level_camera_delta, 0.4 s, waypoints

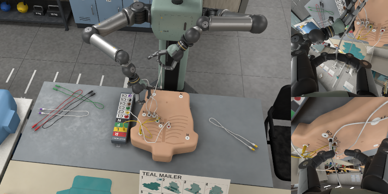R -20 1405 1008, 41 86 -30, 59 -1 80, 22, tips 0 -20 129, 23 103 129, 0 19 131, -23 102 129. L 60 1161 1055, -68 68 -27, 69 46 -55, 0, tips 0 2 126, 23 -78 145, 0 -13 127, -23 -77 145. Base. Camera 1571, -2 81 59, 100 2 0

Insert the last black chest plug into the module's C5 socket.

R520465573498465498501t500499500i500499500m500500500r500500500 L500500500t500492495i500499500m500514493r500500499 B500500500
